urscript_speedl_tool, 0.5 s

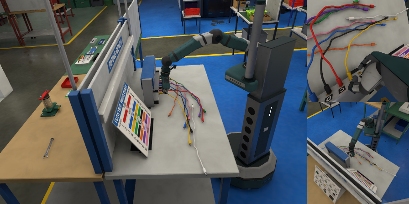R -7 856 1446, -36 76 54, 16 62 -77, 14, tips 20 26 106, 17 68 108, 7 43 69. Base. Camera 964, -5 55 83, 100 9 0

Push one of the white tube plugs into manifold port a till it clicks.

speedl(in_tool([0.019, 0.020, -0.035, -0.01, 0.09, 0.64]), a=5)
rq_move(215)
set_thumb([-0.003, -0.001, 0.001])
set_index([0.000, 0.000, 0.000])
set_middle([-0.002, 0.000, 0.008])
set_base([0.000, 0.000, 0.000])
